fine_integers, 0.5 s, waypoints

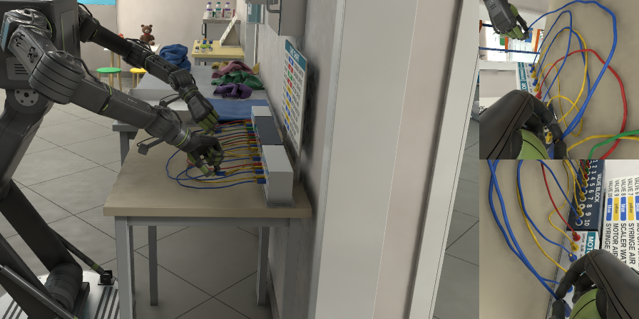R 533 -282 68, 59 -32 -75, 45 89 -3, 0, tips 17 36 106, 19 54 108, 7 45 64, -10 43 57, -22 42 51. L 532 92 68, 64 3 -77, -4 100 0, 0, tips 18 -36 106, 19 -54 108, 6 -45 63, -10 -43 56, -22 -42 51. Base. Camera 500 -1598 597, 7 94 -34, 100 -6 3
53324,-28166,6807,5445,23649,-2471,0,1714,3636,10644,1899,5432,10825,687,4531,6358,-985,4296,5653,-2194,4196,5142,53198,9181,6804,-485,24415,200,0,1759,-3581,10650,1867,-5434,10845,616,-4509,6296,-1034,-4254,5605,-2193,-4176,5090,0,0,0

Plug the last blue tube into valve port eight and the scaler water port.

60324,-29445,8731,1779,24723,-761,0,1766,4132,10417,1978,4964,10573,688,4538,6351,-996,4241,5701,-2150,4176,5159,59353,1609,8307,114,25012,-26,0,1827,-4084,10403,1980,-4965,10571,616,-4441,6290,-1045,-4270,5569,-2125,-4097,5159,-6,-8,-2
